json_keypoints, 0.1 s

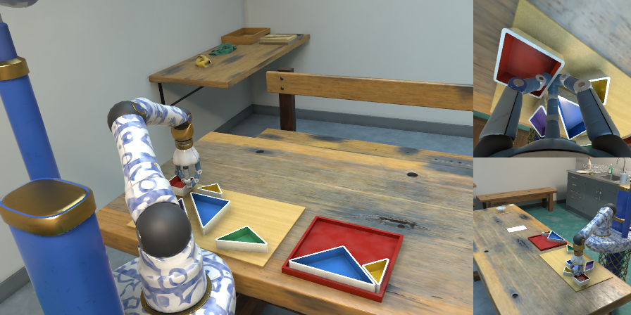R 547 322 53, 0 3 -100, 2 -100 -3, 0, tips 0 -10 146, 5 4 145, -5 4 146. Base. Camera -468 -534 790, 75 48 -44, 50 -86 -9
{"arm": {"points": [546.7, 317.7, 172.9, 546.7, 331.7, 53.3, 547.0, 311.7, 52.6], "thumb": [0.0, -9.5, 145.5], "index": [5.2, 4.1, 145.4], "middle": [-4.6, 4.1, 145.6]}, "base": [0.0, 0.0, 0.000]}

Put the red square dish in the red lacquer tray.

{"arm": {"points": [544.3, 282.0, 205.5, 539.0, 316.4, 86.6, 548.7, 255.3, 84.6], "thumb": [0.0, 20.1, 123.5], "index": [-28.5, -17.0, 109.5], "middle": [28.4, -17.1, 109.4]}, "base": [0.0, 0.2, 0.000]}
